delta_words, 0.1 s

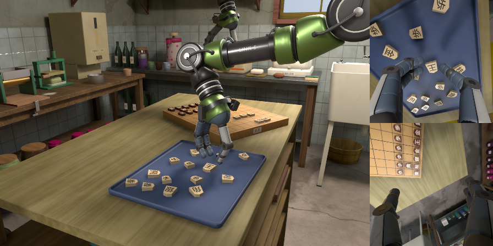R 147 100 1285, -21 96 16, -69 -26 67, 126, tips 0 -75 146, 12 74 147, -12 74 147. L 67 310 688, 1 100 1, 57 0 -82, 30, tips 0 24 145, 12 -23 147, -12 -23 147. Base. Camera 349, 0 31 95, 100 1 0

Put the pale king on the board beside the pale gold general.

R right 0 L left 2 down 17 ccw 2 open 1t500500500i500500500m500500499 B500500500
